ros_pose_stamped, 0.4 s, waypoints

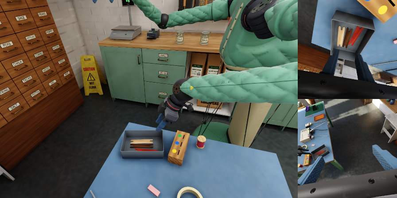R 879 89 613, 21 78 -58, 96 -26 0, 110. L 501 561 159, 46 8 -88, -16 99 0, 38. Camera 427 1043 662, 18 -79 -59, -98 -19 -5
right_pose: {position: {x: 0.8789, y: 0.0886, z: 0.6127}, orientation: {x: -0.707, y: -0.540, z: -0.362, w: 0.278}}
right_gripper: {position: 0.1100}
left_pose: {position: {x: 0.5010, y: 0.5609, z: 0.1590}, orientation: {x: -0.078, y: 0.967, z: 0.020, w: 0.241}}
left_gripper: {position: 0.0377}

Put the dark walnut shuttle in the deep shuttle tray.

finished: true
